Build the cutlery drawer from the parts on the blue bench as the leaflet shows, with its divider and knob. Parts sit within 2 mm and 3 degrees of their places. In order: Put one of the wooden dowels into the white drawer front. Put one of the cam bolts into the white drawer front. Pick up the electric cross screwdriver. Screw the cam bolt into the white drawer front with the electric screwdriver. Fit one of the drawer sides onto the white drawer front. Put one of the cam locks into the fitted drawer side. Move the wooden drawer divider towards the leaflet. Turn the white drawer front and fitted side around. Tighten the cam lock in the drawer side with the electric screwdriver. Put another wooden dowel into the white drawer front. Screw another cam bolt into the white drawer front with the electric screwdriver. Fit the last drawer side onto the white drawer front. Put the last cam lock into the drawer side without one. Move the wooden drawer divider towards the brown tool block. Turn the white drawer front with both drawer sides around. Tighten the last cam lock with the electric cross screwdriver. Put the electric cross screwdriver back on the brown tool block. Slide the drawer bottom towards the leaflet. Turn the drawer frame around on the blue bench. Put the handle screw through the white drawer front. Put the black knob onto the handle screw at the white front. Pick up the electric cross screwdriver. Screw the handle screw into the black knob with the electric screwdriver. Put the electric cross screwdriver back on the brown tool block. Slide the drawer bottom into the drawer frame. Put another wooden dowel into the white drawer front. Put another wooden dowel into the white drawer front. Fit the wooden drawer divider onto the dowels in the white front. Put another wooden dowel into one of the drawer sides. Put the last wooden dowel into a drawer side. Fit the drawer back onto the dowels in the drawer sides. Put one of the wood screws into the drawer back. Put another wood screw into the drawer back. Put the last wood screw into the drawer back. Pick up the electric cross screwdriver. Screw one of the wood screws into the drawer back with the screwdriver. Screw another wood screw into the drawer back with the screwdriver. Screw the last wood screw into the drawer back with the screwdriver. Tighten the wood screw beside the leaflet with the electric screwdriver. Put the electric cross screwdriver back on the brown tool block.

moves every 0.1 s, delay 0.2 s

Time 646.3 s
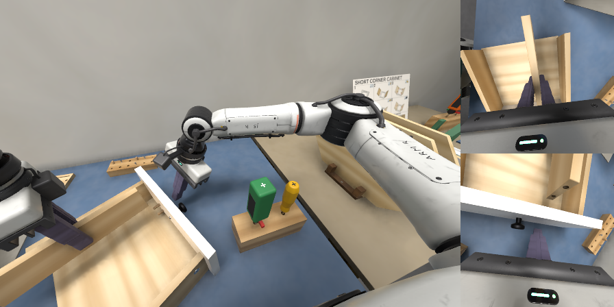C540 R457607320463593497429474566000e557540318 L422593283502600502428500569015e370523226

L499526501
L500526500
L500522500
L500518500
L500510500
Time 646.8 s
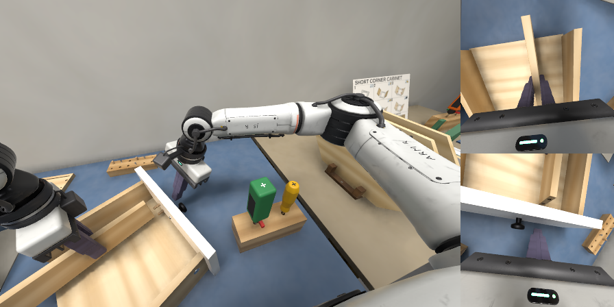C540 R457607320463593497429474566000e557540318 L422607283502600501427500568015e370528229

hold
hold
hold
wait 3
R495501496
R491501492499500500500
